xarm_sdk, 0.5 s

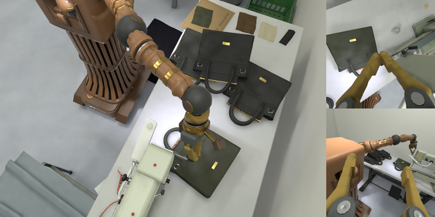R 354 -92 1238, -41 91 -7, 91 41 -7, 100. L 503 739 1051, 39 25 -89, 91 -23 34, 0. Camera 667 704 1750, -35 -15 -93, -41 91 1
right.set_servo_cartesian([353.9, -92.2, 1237.8, -134.3, -84.2, 68.5])
right.set_gripper_position(850)
left.set_servo_cartesian([503.3, 739.3, 1051.4, 158.9, -18.3, 83.0])
left.set_gripper_position(0)

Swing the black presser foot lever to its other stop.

right.set_servo_cartesian([353.9, -92.6, 1237.8, -134.5, -84.3, 68.6])
left.set_servo_cartesian([503.0, 716.9, 1005.0, 155.5, -7.5, 88.5])
